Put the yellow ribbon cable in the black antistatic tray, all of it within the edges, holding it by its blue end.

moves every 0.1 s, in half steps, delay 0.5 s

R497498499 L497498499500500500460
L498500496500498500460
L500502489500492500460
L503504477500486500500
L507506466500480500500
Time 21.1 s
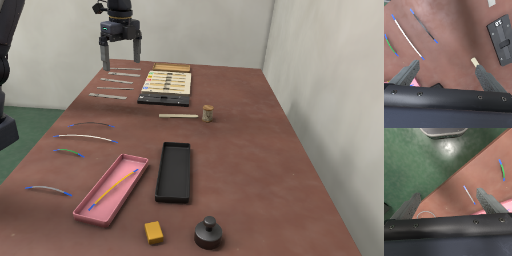C529 R388580394500600500560500580110e310513392 L452579484500600500560500580110e377515507

L509510457500472500500
L510512449499466498500
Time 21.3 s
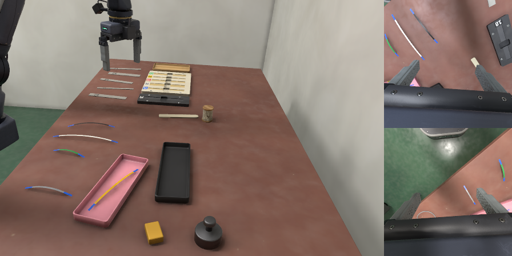C529 R388580394500600500560500580110e310513392 L452579484500600500560500580110e377515507

L512514444499464498460
L513514441500464500460
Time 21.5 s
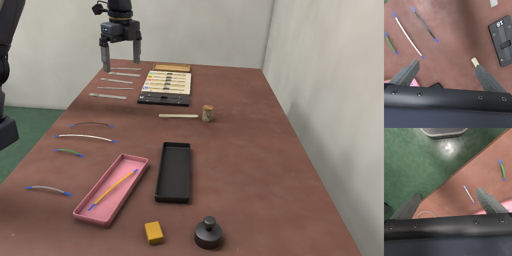C529 R388580394500600500560500580110e310513392 L453580482500600500556500583110e378515506

L513514441500464500460
L513514441500462500460
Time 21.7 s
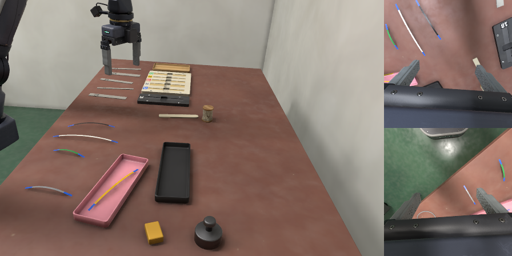C529 R388580394500600500560500580110e310513392 L454581478499600500548500588106e381516504

L513514441499462498464
L512516440499462498500
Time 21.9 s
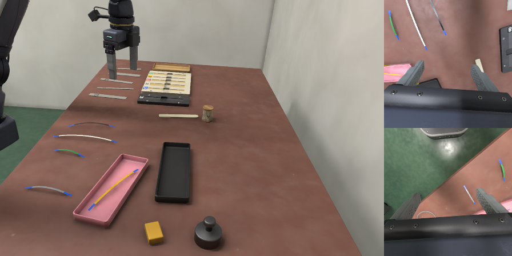C529 R388580394500600500560500580110e310513392 L455582472500600500535500594077e383517502

L511514442500464500500
L512514440500464500500
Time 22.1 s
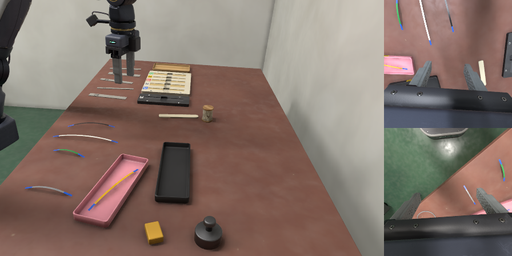C529 R388580394500600500560500580110e310513392 L457584466500600500523500597049e386518498

L513514441499464498500
L514516443499462498500
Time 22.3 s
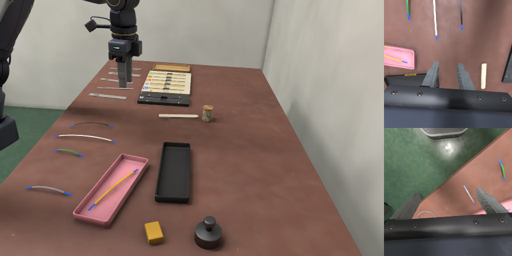C529 R388580394500600500560500580110e310513392 L459586459500600500509500600020e389520494

L514516443500462500500
L511516442500464500500
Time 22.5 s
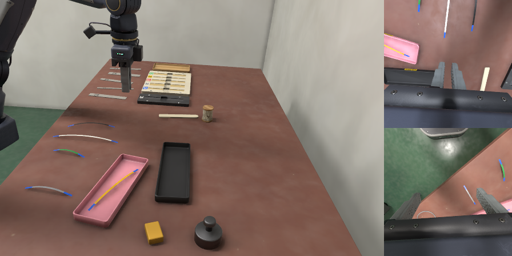C529 R388580394500600500560500580110e310513392 L461588453500600500495500600013e392522490

L511520442499464498500
L511524447499464498500
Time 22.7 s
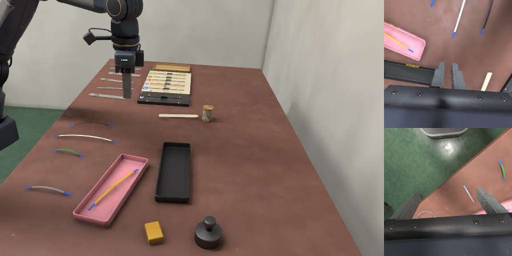C529 R388580393500600500560500580110e310513392 L462590447500600500482500598013e394524485

L512530449500462500500
L510536454500462500500
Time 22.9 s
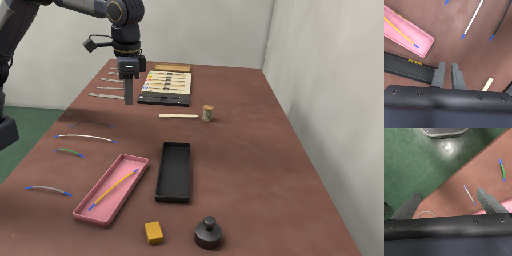C529 R388580394500600500560500580110e309513392 L464591441500600500468500595013e397527480

L509542457499462498500
L509544461499464498500
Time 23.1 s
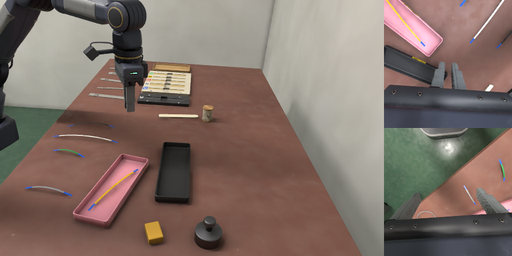C529 R388580393500600500560500580110e309513392 L466594435500600500455500590013e399530475

L506550469500464500500
R498500501 L505554476500462500500
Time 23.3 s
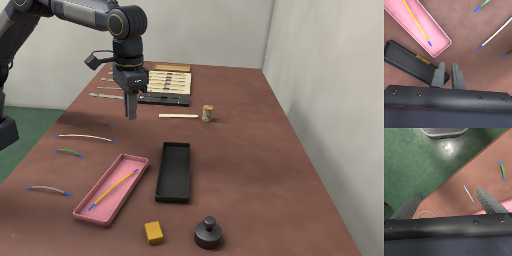C529 R388580393500600500560500580110e309513392 L467597429500600500444500583013e401533471

L503552483499466498500
L502548490499474498500
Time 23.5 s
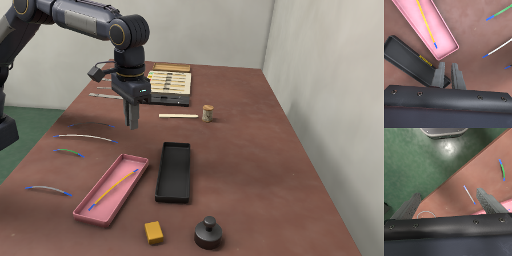C529 R388580393500600500560500580110e309513392 L469601424500600500432500574013e402537467

L499542494500484500500
L499534498500492500500
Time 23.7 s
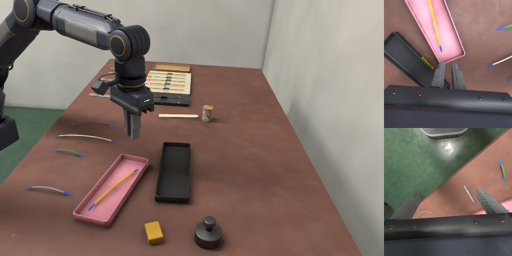C529 R388580393500600500560500580110e309513392 L469607421500600500423499564013e404541463

L497522499
L496510502
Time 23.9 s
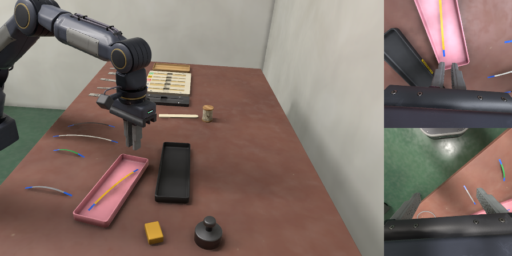C529 R388580394500600500560500580110e309513392 L470613419500600500416500553013e405543461

hold
hold
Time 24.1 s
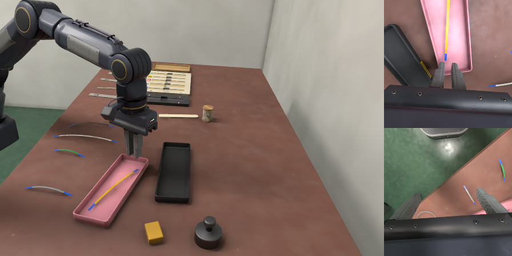C529 R388580394500600500560500580110e309513392 L470617418500600500412500548013e405545460

hold
hold
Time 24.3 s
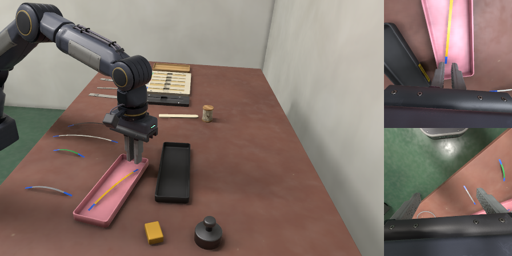C529 R388580394500600500560500580110e309513392 L470620418500600500411500546013e406545460

L498496501
hold
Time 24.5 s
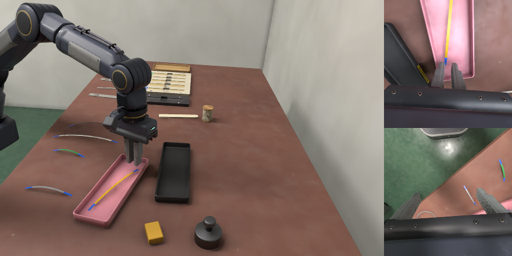C529 R388580394500600500560500580110e309513392 L470621418500600500412500547013e406545460

L496496500
hold
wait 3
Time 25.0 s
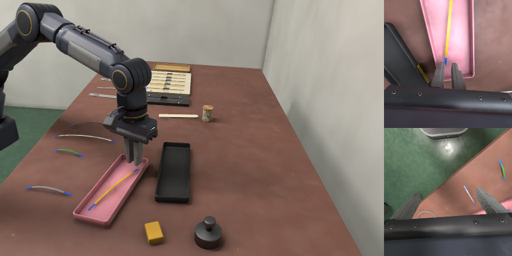C529 R388580394500600500560500580110e309513392 L470620418500600500412500547013e406545460

L499502503
L499504503
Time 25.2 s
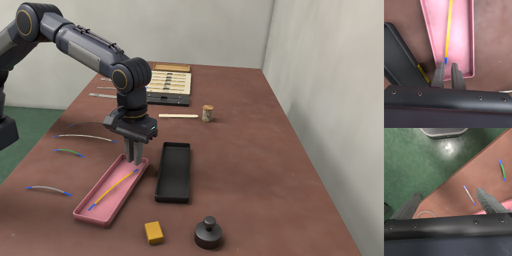C529 R388580394500600500560500580110e309513392 L470620418500600500412500547013e405545460

L499506503
L500506500
L498506501
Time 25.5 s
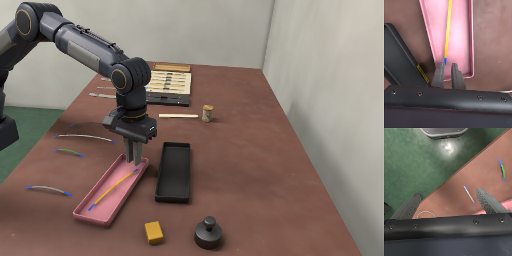C529 R388580394500600500560500580110e309513392 L470620418500600500412500547013e405545460

L498506501
L500506500
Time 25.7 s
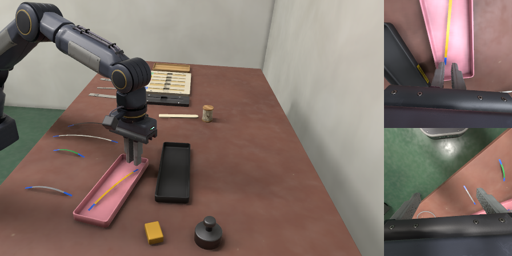C529 R388580394500600500560500580110e309513392 L470621418500600500412500547013e406545460

L502508499
L501508497
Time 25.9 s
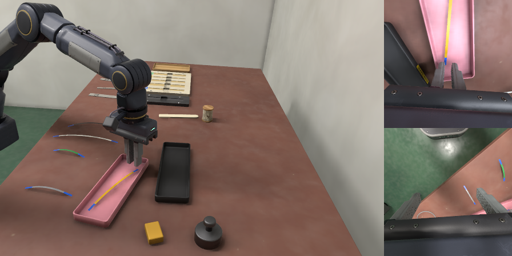C529 R388580394500600500560500580110e309513392 L470622418500600500412500547013e406546460

L501506497
L500506500
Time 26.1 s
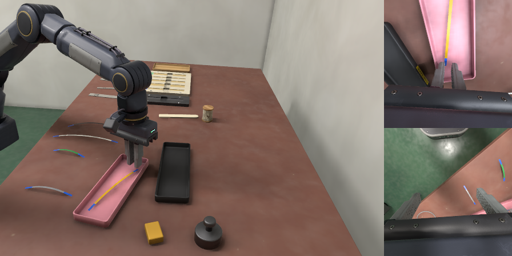C529 R388580394500600500560500580110e309513392 L470623418500600500412500547013e406546460

L498508501
L498506501
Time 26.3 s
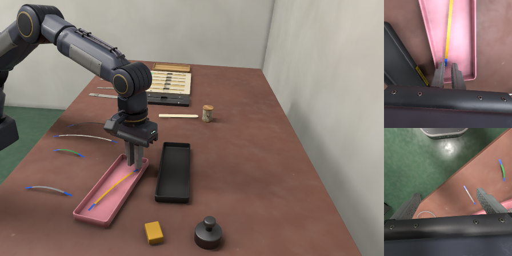C529 R388580394500600500560500580110e309513392 L471624418500600500412500547013e406547459

L498506501
L498504501
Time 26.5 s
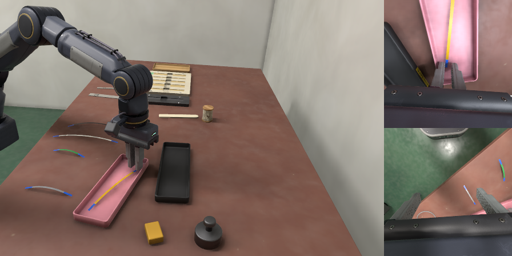C529 R388580394500600500560500580110e309513392 L471625418500600500412500547013e407547459

L497504499
L497504499
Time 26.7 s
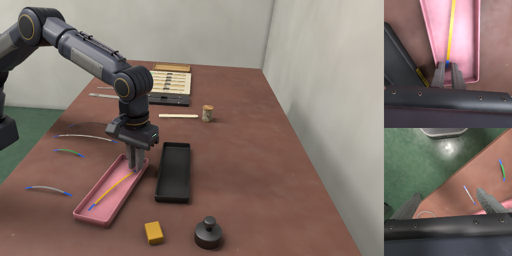C529 R388580394500600500560500580110e309513392 L471626418500600500412500547013e407548459

L498498501
hold
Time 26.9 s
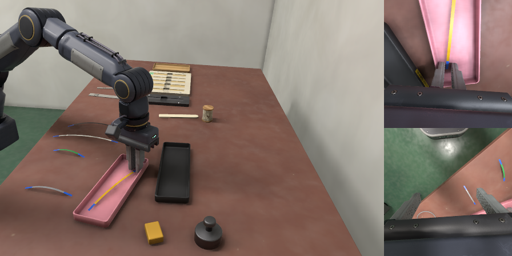C529 R388580394500600500560500580110e309513392 L471626418500600500412500547013e407548459

hold
hold
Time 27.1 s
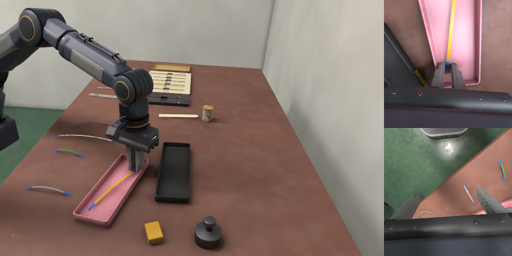C529 R388580394500600500560500580110e309513392 L471627418500600500412500547013e407548459

hold
hold
L498498501500500500497
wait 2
L496498500500500500497
L496498500500500500497
hold
L498498501500500500497
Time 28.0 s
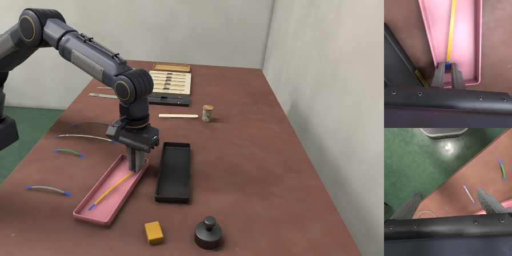C529 R388580394500600500560500580110e309513392 L471627418500600500412500547013e407548459

hold
L498496501
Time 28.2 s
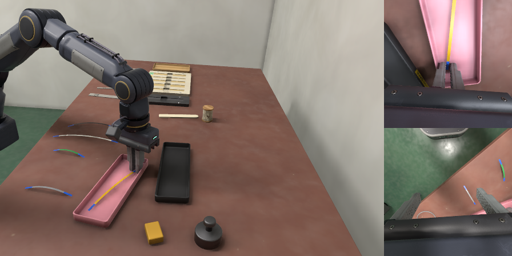C529 R388580394500600500560500580110e309513392 L471627418500600500412500547009e407548459

L498484501499500498506
L498470501
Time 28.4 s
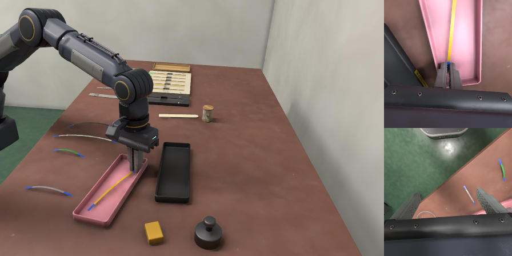C529 R388580394500600500560500580110e309513392 L471627418500600500412500547005e407548459

L497452499
L497434499
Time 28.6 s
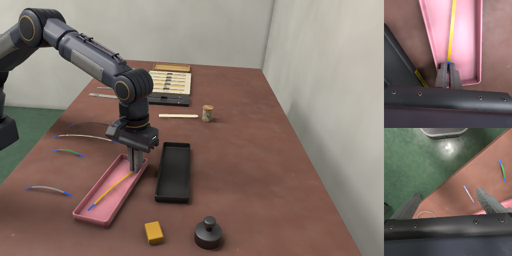C529 R388580394500600500560500580110e309513392 L471627418500600500412500547004e407548459

L498416501
L502406504500498500500
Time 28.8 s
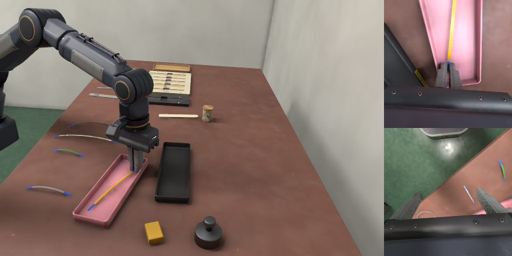C529 R388580394500600500560500580110e309513392 L471626418500600500412500547004e407548459

L513410510498486495500
L528426518493472490500
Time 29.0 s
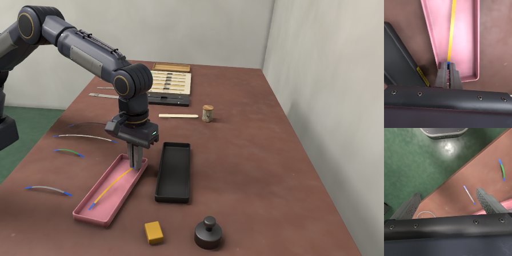C529 R388580394500600500560500580110e309513392 L471621418500600500412500547004e406546460

L546450534492466488500
L562472545491466489500
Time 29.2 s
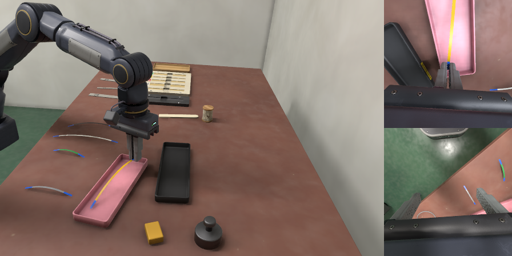C529 R388580394500600500560500580110e309513392 L471613418500600500412501547004e405544460

L568490549491468489500
L565498548492468488500
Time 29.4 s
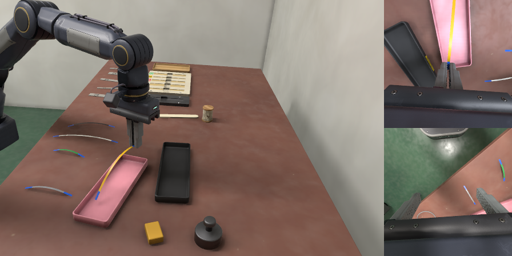C529 R388580394500600500560500580110e309513392 L473603419502600499410502543004e404543460

L556500541494472487500
L545500532493478490500
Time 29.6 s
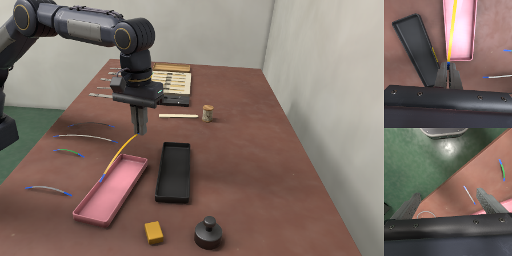C529 R388580394500600500560500580110e309513392 L477597422507600497405507531004e405543462

L532498523495484494500
L521500517498490496500
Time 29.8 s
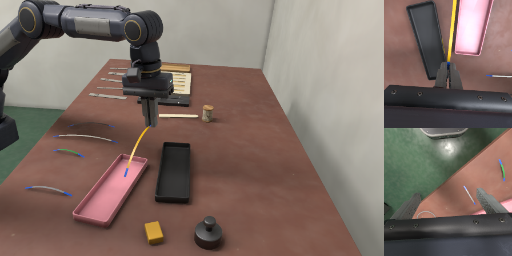C529 R388580394500600500560500580110e309513392 L485596427511599494403512520004e408545464

L508498507
L500498504499498498500
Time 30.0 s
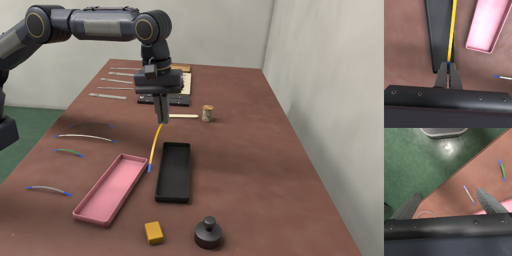C529 R388580394500600500560500580110e309513392 L491596432515599494402516509004e410548466

L496498502
hold
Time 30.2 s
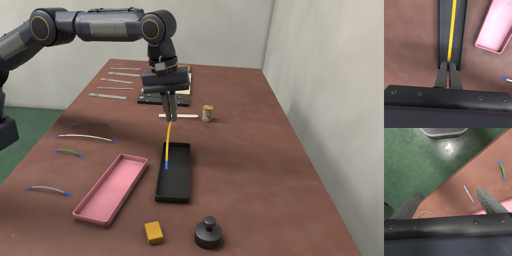C529 R388580394500600500560500580110e309513392 L495596434518598493402518502004e412550467

hold
hold
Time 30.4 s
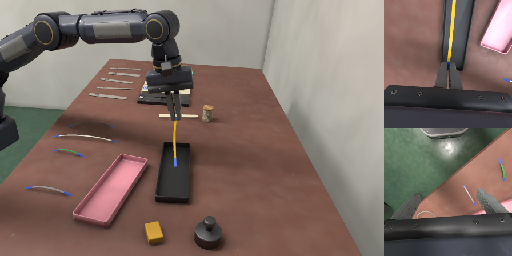C529 R388580394500600500560500580110e309513392 L496596435519598493402519500004e413552467

hold
hold
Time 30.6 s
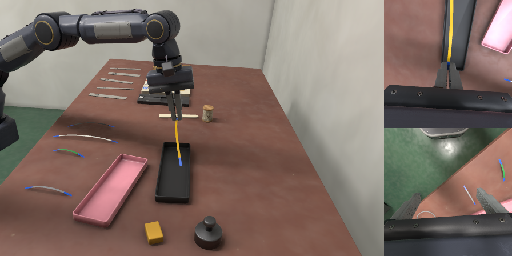C529 R388580394500600500560500580110e309513392 L496596436520598493402520500004e412551467

hold
hold
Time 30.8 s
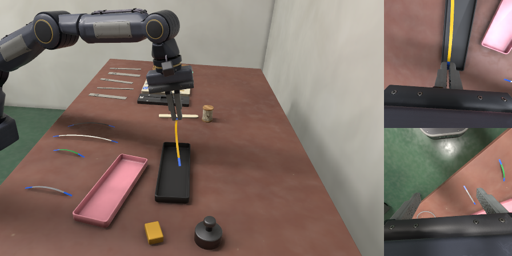C529 R388580394500600500560500580110e309513392 L496596436520598493402520500004e412551467

L496510502501500502500
L496524502502500504500
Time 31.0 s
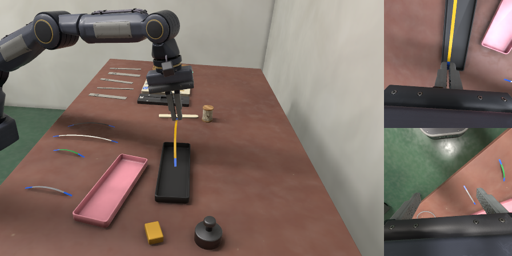C529 R388580394500600500560500580110e309513392 L496596436519598493402520500004e412551467

L499542503502500505500
L497554503503500507500
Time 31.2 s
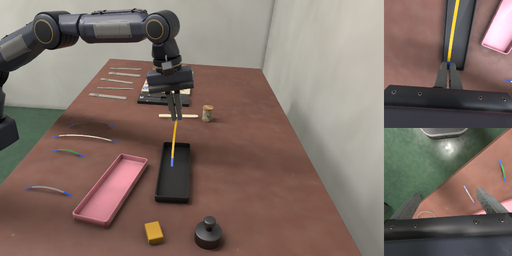C529 R388580394500600500560500580110e309513392 L496596436519598493402520500004e412551467

L496564506504500509500
L498568510504500509500
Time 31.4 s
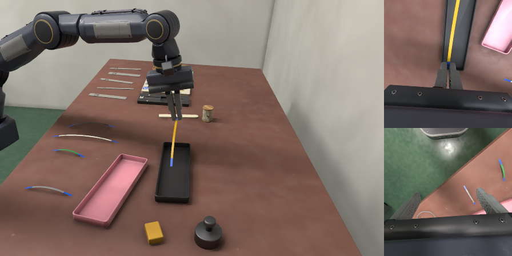C529 R388580394500600500560500580110e309513392 L496597436519598493402519500004e412551467

L498566514503500507500
L497560517503500507500
